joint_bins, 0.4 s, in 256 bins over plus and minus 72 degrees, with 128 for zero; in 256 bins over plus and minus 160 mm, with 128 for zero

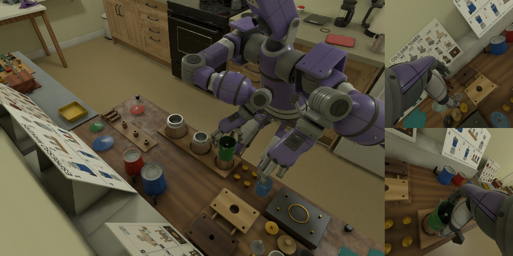R joints 115 -3 -95 111 62 -115 138, 383 93 146, 0 0 -100, 88 -47 0, 83, tips 15 -2 124, 24 96 125, 7 96 125, -10 40 65. L joints 91 81 -37 120 78 -85 35, 460 340 303, 0 -1 -100, -100 0 0, 75, tips 15 -2 124, 24 -92 126, 6 -91 125, -10 -41 66. Torso joints 415. Base. Camera 865 512 832, -42 -58 -70, -81 59 0

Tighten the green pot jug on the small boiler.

140 141 127 145 122 151 93 221 128 128 128 128 128 128 128 128 128 128 128 128 128 128 128 128 128 128 128 197 128 128 128 128 128 128 128 128 128 128 128 128 128 128 128 128
